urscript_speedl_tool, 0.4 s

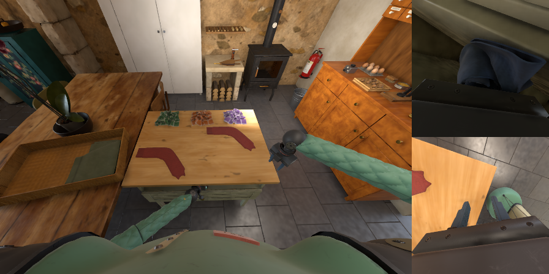R 370 675 373, -1 100 0, 51 0 -86, 48. L -2 1014 459, 46 34 82, -88 32 36, 4. Base. Head 0 50. Camera 1609, 0 77 64, 100 0 0

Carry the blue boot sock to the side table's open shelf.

speedl(in_tool([0.000, 0.000, 0.000, 0.00, 0.00, 0.00]), a=5) # right
rq_move(143) # right
speedl(in_tool([-0.006, 0.025, 0.002, 0.00, 0.00, 0.00]), a=5) # left
rq_move(254) # left
set_base([0.000, 0.000, 0.000])
set_head([0.00, 0.00])
